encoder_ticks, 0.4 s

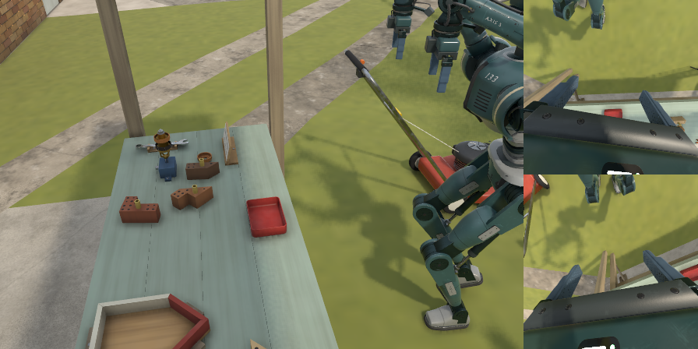R joints 147 13 -117 75 -35 98 -127, 412 -51 389, 0 0 -100, 0 100 0, 110. L joints -8 140 37 86 141 -109 26, 354 311 434, 0 0 -100, 0 100 0, 110. Torso joints 375. Base. Camera 659 1479 919, 13 -81 -57, -99 -13 -4
3720,2191,721,2903,1649,3157,599,110,1960,3637,2466,3027,3653,808,2341,110,375,0,0,2048

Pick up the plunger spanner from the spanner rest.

3719,2189,721,2901,1650,3158,599,110,1959,3637,2465,3026,3652,807,2340,110,375,100,-17,2137
